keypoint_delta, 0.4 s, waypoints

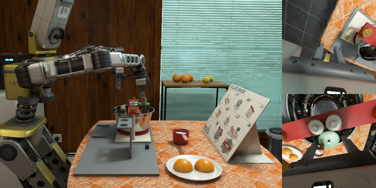R 15 286 1318, 14 99 0, -3 0 100, 81. L -135 253 1550, 0 100 0, 27 0 -96, 32. Base. Camera 1227, 0 19 98, 100 -1 0

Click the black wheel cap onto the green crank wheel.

R505452455499500501500499501 L499500500501500500501500500 B500500500
